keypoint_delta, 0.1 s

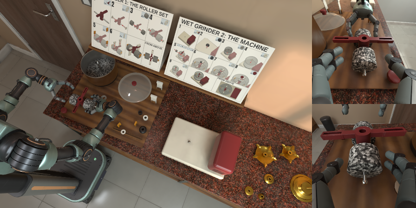R -437 1233 507, -82 49 29, 34 0 94, 88, tips 0 -53 146, 12 52 147, -12 52 147. L -579 1186 562, 82 45 -35, -39 0 -92, 88, tips 0 53 146, 12 -52 147, -12 -52 147. Base. Camera 1300, 0 92 38, 100 0 0

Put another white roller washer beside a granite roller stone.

R513473495497500495500500504t500499500i500500500m500500500 L500500500498500495502500504t500500500i500500500m500500500 B500500500
